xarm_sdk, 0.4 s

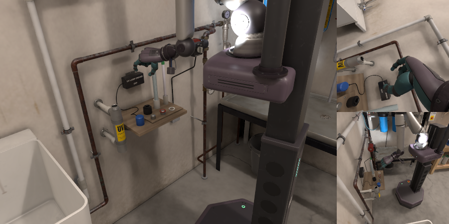R 503 34 294, 61 -25 -75, 72 56 41, 27, tips 21 15 124, 21 77 125, 6 36 72, -9 33 67, -19 33 62. Base. Camera -236 842 663, 54 -70 -47, -81 -58 -6
arm.set_servo_cartesian([503.2, 33.8, 293.7, 151.5, 31.6, 111.8])
arm.set_gripper_position(235)
arm.move_thumb(21.3, 15.0, 124.4)
arm.move_index(20.9, 77.4, 125.4)
arm.move_middle(5.6, 35.7, 72.0)
arm.move_ring(-8.6, 32.6, 66.6)
arm.move_little(-19.4, 33.4, 62.4)
base.move(0.0, 0.0, 0.0)

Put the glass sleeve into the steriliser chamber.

arm.set_servo_cartesian([522.6, -12.9, 294.5, 136.1, 1.0, 74.8])
arm.set_gripper_position(234)
arm.move_thumb(21.1, 14.8, 124.5)
arm.move_index(20.9, 77.3, 125.3)
arm.move_middle(5.6, 35.4, 71.6)
arm.move_ring(-8.9, 32.5, 66.7)
arm.move_little(-18.2, 33.5, 62.1)
